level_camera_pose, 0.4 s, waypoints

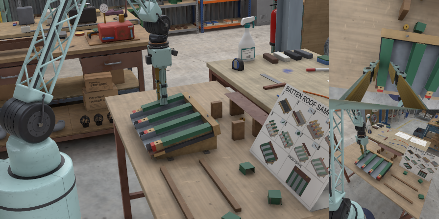R -53 703 1832, 0 100 0, 27 0 -96, 36. Base. Camera 816, -2 38 92, 100 6 0
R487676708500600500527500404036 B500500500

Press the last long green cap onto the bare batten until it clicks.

R488680708500600500526500403027
